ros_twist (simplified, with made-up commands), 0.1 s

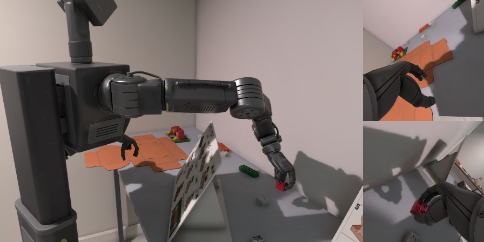R 536 -444 87, 0 0 -100, -26 -97 0, 27, tips 12 19 104, 21 58 105, 6 58 105, -9 35 47, -18 35 43. L 342 198 68, 0 0 -100, -100 0 0, 49, tips 13 -8 104, 20 -70 106, 5 -70 105, -8 -34 55, -18 -33 50. Base. Camera -351 -796 570, 70 67 -27, 69 -72 0

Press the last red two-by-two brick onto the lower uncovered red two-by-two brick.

right_twist: {linear: {x: 0.117, y: 0.190, z: 0.052}, angular: {x: 0.01, y: 0.00, z: 0.18}}
right_gripper: {position: 0.012}
right_thumb: {thumb_x: 0.000, thumb_y: 0.000, thumb_z: 0.000}
right_index: {index_x: 0.000, index_y: 0.000, index_z: 0.000}
right_middle: {middle_x: 0.000, middle_y: 0.000, middle_z: 0.000}
right_ring: {ring_x: 0.000, ring_y: 0.000, ring_z: 0.000}
right_little: {little_x: 0.000, little_y: 0.000, little_z: 0.000}
left_twist: {linear: {x: 0.000, y: 0.000, z: 0.000}, angular: {x: 0.00, y: 0.00, z: 0.00}}
left_gripper: {position: 0.049}
left_thumb: {thumb_x: 0.000, thumb_y: 0.000, thumb_z: 0.000}
left_index: {index_x: 0.000, index_y: 0.000, index_z: 0.000}
left_middle: {middle_x: 0.000, middle_y: 0.000, middle_z: 0.000}
left_ring: {ring_x: 0.000, ring_y: 0.000, ring_z: 0.000}
left_little: {little_x: 0.000, little_y: 0.000, little_z: 0.000}
cmd_vel: {linear: {x: 0.000, y: 0.000}, angular: {z: 0.00}}
